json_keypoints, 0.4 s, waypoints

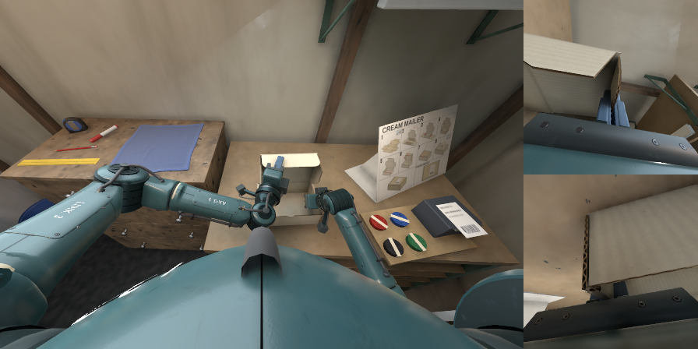R 481 -199 28, 56 4 -83, -5 100 1, 9. L 509 -58 213, 96 -29 -2, 1 -3 100, 3. Base. Head 0 49. Camera 108 0 606, 66 0 -75, 0 -100 0
{"right": {"points": [413.8, -203.1, 128.0, 481.4, -213.2, 28.3, 479.9, -184.3, 28.6]}, "left": {"points": [394.3, -23.2, 215.1, 509.1, -58.8, 224.7, 508.9, -58.1, 201.5]}, "base": [0.0, 0.0, 0.000], "head": [0.000, 0.850]}

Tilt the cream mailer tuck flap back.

{"right": {"points": [413.1, -205.3, 126.5, 480.4, -213.0, 26.6, 479.0, -187.7, 26.9]}, "left": {"points": [395.7, -22.4, 187.5, 502.0, -59.4, 239.7, 514.6, -56.5, 177.7]}}
